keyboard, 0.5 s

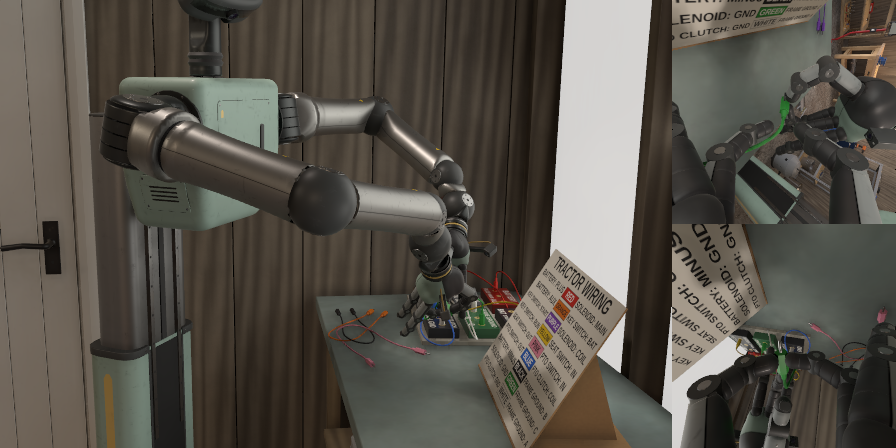R 230 459 1436, 25 77 59, -96 27 5, 6, tips 0 -15 129, 23 94 137, 0 9 132, -23 92 138. L 230 425 1479, -21 64 -74, -25 -77 -59, 21, tips 0 20 145, 23 -103 129, 0 -19 147, -23 -101 130. Base. Camera 606, 0 19 98, 100 -1 0

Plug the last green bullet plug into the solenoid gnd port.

R> x4 L> f12 s12 k1 e3 l4 x1
